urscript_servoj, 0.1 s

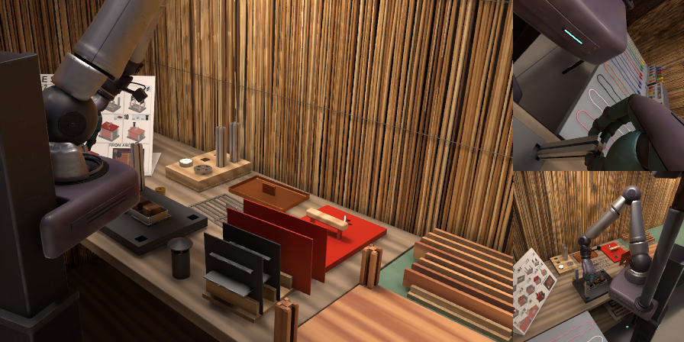R joints 34 37 60 124 5 55 -144, 282 172 186, 9 26 -96, -95 33 0, 16, tips 15 32 124, 23 63 125, 5 63 125, -10 43 56, -22 42 51. Torso joints 784. Base. Camera -674 -709 654, 84 38 -39, 41 -91 2
servoj([0.5904, 0.6381, 1.0548, 2.1574, 0.0919, 0.9625, -2.5084])
rq_move(213)
set_thumb([0.015, 0.032, 0.124])
set_index([0.023, 0.063, 0.125])
set_middle([0.005, 0.063, 0.125])
set_ring([-0.010, 0.043, 0.056])
set_little([-0.022, 0.042, 0.051])
set_torso([0.784])
set_base([0.000, 0.000, 0.0000])

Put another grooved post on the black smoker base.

servoj([0.5897, 0.6424, 1.0501, 2.1571, 0.0886, 0.9601, -2.5098])
rq_move(252)
set_thumb([0.018, 0.060, 0.112])
set_index([0.021, 0.047, 0.120])
set_middle([0.005, 0.050, 0.120])
set_ring([-0.010, 0.044, 0.055])
